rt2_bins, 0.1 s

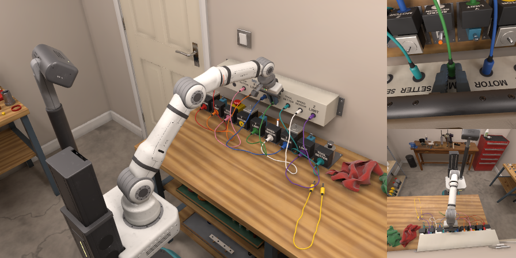R 788 -121 197, 38 -1 -93, 3 100 0, 12. Base. Camera -434 -910 1110, 54 60 -59, 69 -71 -9

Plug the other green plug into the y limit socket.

0 128 128 128 128 129 128 185 128 128 128
